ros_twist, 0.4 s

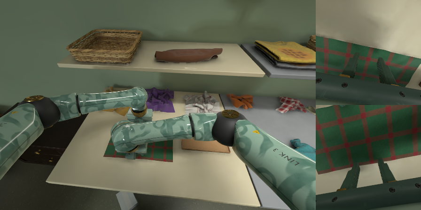R 355 125 870, 17 0 -99, 4 -100 1, 42. L 489 123 870, 1 -1 -100, 3 -100 1, 42. Base. Head 6 46. Camera 136 8 1406, 69 7 -72, 10 -100 0

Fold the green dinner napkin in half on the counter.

right_twist: {linear: {x: 0.000, y: -0.007, z: -0.041}, angular: {x: 0.00, y: 0.00, z: 0.00}}
right_gripper: {position: 0.042}
left_twist: {linear: {x: 0.008, y: 0.010, z: -0.044}, angular: {x: 0.00, y: 0.00, z: 0.00}}
left_gripper: {position: 0.042}
cmd_vel: {linear: {x: 0.000, y: 0.000}, angular: {z: 0.000}}
head: {pan: 0.00, tilt: 0.00}
